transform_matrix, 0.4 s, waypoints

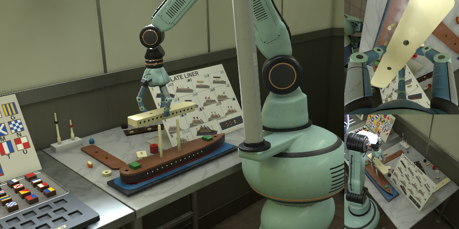R 305 253 1030, -1 0 -100, 100 0 -1, 69, tips 0 -45 148, 35 21 147, -36 21 147. Base. Camera -776 1048 1430, 75 -59 -30, -63 -77 -6
matrix: 0.000 1.000 -0.010 0.305 1.000 0.000 0.004 0.253 0.004 -0.010 -1.000 1.030; gripper: 0.069; thumb: 0.000 -0.045 0.148; index: 0.035 0.021 0.147; middle: -0.036 0.021 0.147
base: 0.000 0.000 0.000

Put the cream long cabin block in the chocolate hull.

matrix: -0.015 0.999 -0.028 0.269 1.000 0.015 -0.008 0.253 -0.008 -0.029 -1.000 1.029; gripper: 0.054; thumb: 0.000 -0.028 0.145; index: 0.028 0.009 0.144; middle: -0.029 0.009 0.144
